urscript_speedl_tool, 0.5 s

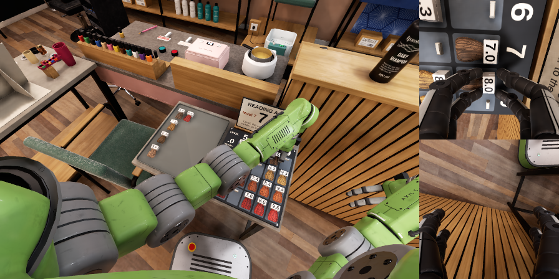R 552 622 157, 0 100 0, -98 0 18, 126, tips 18 -74 147, 18 74 147, -18 74 147, -18 -74 147. L 282 670 373, 1 100 0, 41 0 91, 20, tips 19 18 146, 18 -17 146, -18 -18 146, -18 17 146. Base. Head 10 56. Camera 697, 0 83 55, 100 0 0

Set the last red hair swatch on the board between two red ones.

speedl(in_tool([0.000, 0.000, 0.000, 0.00, 0.00, 0.00]), a=5) # right
rq_move(0) # right
set_thumb([0.000, 0.000, 0.000]) # right
set_index([0.000, 0.000, 0.000]) # right
set_middle([0.000, 0.000, 0.000]) # right
set_ring([0.000, 0.000, 0.000]) # right
speedl(in_tool([0.029, 0.004, -0.046, 0.00, 0.00, 0.00]), a=5) # left
rq_move(211) # left
set_thumb([0.000, 0.000, 0.000]) # left
set_index([0.000, -0.003, 0.000]) # left
set_middle([0.000, 0.000, 0.000]) # left
set_ring([0.000, 0.003, 0.000]) # left
set_base([0.000, 0.000, 0.000])
set_head([0.00, 0.00])
